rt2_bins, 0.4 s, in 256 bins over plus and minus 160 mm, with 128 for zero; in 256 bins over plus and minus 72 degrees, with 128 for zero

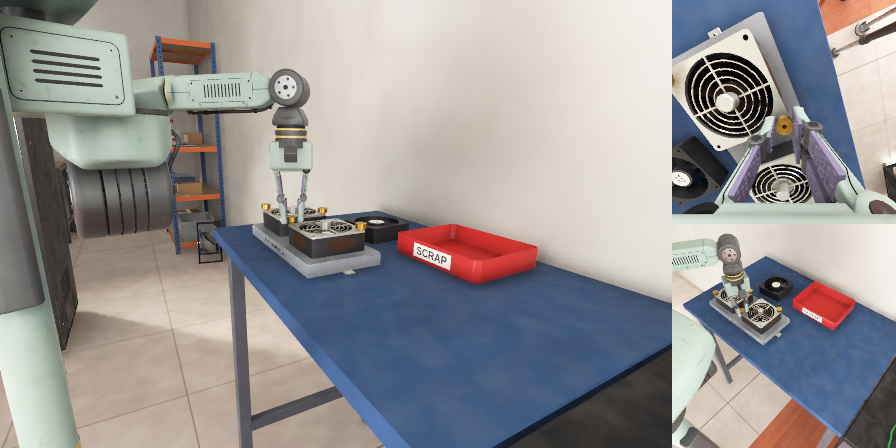R 554 65 91, 0 0 -100, -78 62 0, 20. Base. Camera 95 -542 255, 68 70 -24, 72 -69 1

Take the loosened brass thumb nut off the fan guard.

0 128 128 128 129 128 219 233 128 128 128
